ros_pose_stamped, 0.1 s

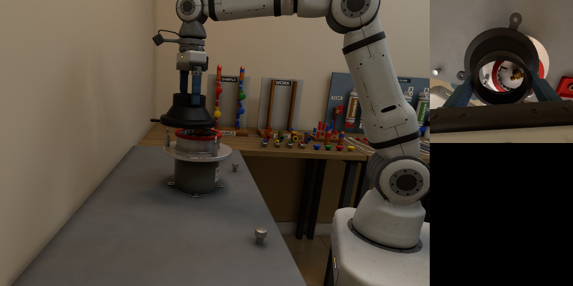R 595 48 1100, 0 1 -100, 70 -72 0, 88. Camera 268 748 1175, 32 -91 -25, -94 -34 6
pose: {position: {x: 0.5948, y: 0.0483, z: 1.1000}, orientation: {x: -0.927, y: -0.375, z: -0.001, w: 0.003}}
gripper: {position: 0.0882}

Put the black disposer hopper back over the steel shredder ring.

pose: {position: {x: 0.5892, y: -0.0002, z: 1.0940}, orientation: {x: -0.927, y: -0.375, z: 0.001, w: 0.001}}
gripper: {position: 0.0786}
